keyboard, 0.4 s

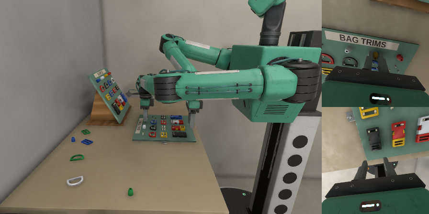R 152 371 847, 1 100 0, 2 0 100, 45. L -76 418 1008, -1 100 0, 1 0 100, 16. Base. Camera 453, 1 33 95, 100 -2 0

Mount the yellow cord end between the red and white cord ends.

L> f9 x16
